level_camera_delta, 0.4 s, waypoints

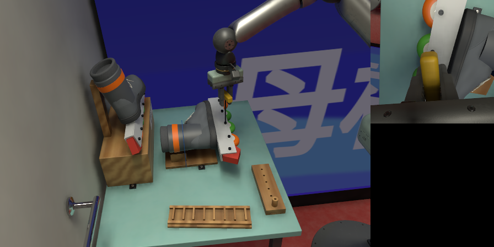R 95 625 983, 0 100 0, -94 0 -35, 17. Base. Camera 833, -4 58 81, 100 7 0

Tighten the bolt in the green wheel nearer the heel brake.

R500503499500444500483 B500500500
